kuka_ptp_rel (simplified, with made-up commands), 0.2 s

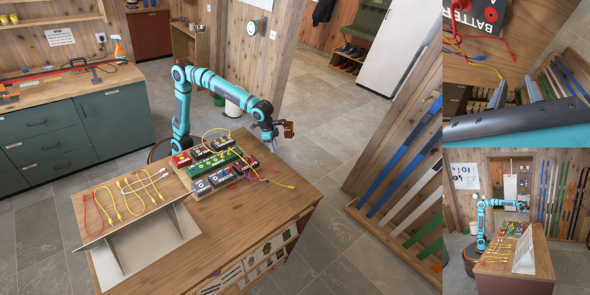R joints -35 3 92 10 61 -24, 627 442 162, 24 35 -91, -83 56 0, 38. Base. Camera 1442 -65 979, -71 20 -67, 23 97 4

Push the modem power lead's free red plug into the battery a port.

PTP_REL {A1 -0.98, A2 -0.85, A3 5.71, A4 -1.08, A5 -15.81, A6 6.22}
